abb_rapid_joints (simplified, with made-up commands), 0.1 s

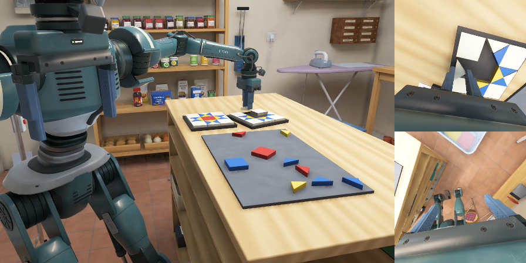R joints 129 55 -102 117 -61 98 -118, 355 -217 253, 0 0 -100, 0 -100 0, 110. L joints 73 106 -86 74 -82 80 27, 225 708 49, 0 0 -100, 86 -51 0, 25. Torso joints 402. Base. Camera 725 -475 376, -51 79 -33, 84 54 -2
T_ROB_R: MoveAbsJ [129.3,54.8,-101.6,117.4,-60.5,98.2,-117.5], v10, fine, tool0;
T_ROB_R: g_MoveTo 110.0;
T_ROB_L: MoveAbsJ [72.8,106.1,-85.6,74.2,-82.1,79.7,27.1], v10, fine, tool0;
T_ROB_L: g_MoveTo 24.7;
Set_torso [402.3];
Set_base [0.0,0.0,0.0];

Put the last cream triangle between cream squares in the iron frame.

T_ROB_R: MoveAbsJ [129.4,54.7,-101.5,117.3,-60.4,98.4,-117.5], v10, fine, tool0;
T_ROB_L: MoveAbsJ [73.5,106.2,-86.1,74.4,-82.7,79.6,27.3], v30, fine, tool0;
T_ROB_L: g_MoveTo 18.0;
Set_base [0.1,-0.1,0.0];
